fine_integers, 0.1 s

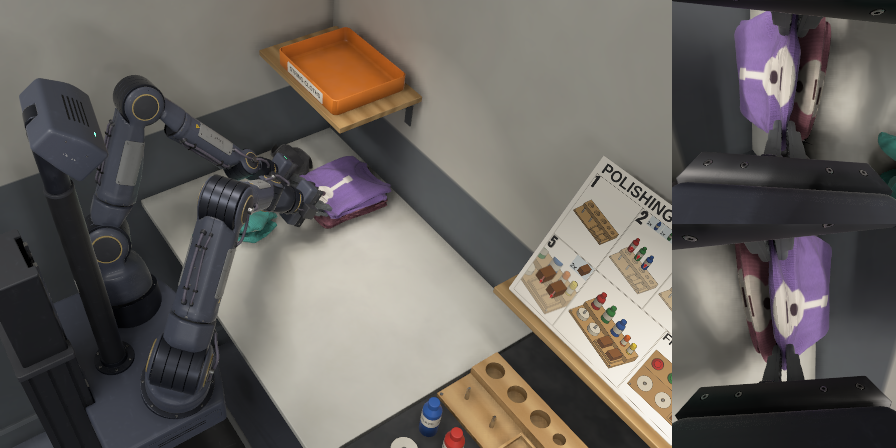R 593 82 69, 77 0 -64, 64 0 77, 6. L 593 204 68, 77 0 -64, -64 0 -77, 6. Base. Camera -161 -1042 1404, 40 57 -72, 83 -55 3
59293,8209,6851,16992,17064,7972,638,59285,20365,6769,-16991,17043,-7917,649,0,0,0

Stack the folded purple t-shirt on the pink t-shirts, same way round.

58852,8149,6450,16999,17085,7943,477,58924,20460,6358,-17014,17060,-7888,434,1,-16,0
